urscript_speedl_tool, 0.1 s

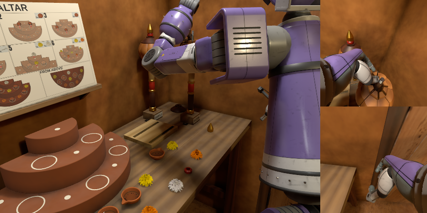R 509 494 1054, -26 91 31, 77 0 64, 30, tips 16 16 107, 16 78 108, 6 43 74, -10 40 66. L 124 120 1203, 44 75 49, 81 -10 -57, 9, tips 16 -30 124, 15 -64 126, 7 -44 65, -11 -42 59. Base. Camera 562, -1 37 93, 100 2 0

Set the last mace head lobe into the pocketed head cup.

speedl(in_tool([0.000, 0.000, 0.000, 0.00, 0.00, 0.00]), a=5) # right
rq_move(174) # right
set_thumb([0.000, 0.000, 0.000]) # right
set_index([0.000, 0.000, 0.000]) # right
set_middle([0.000, 0.000, 0.000]) # right
set_ring([0.000, 0.000, 0.000]) # right
speedl(in_tool([0.020, -0.002, -0.029, 0.00, 0.00, 0.00]), a=5) # left
rq_move(231) # left
set_thumb([-0.011, -0.003, 0.000]) # left
set_index([0.000, 0.000, 0.000]) # left
set_middle([0.000, 0.000, 0.000]) # left
set_ring([-0.004, 0.004, 0.019]) # left
set_base([0.000, 0.000, 0.00])
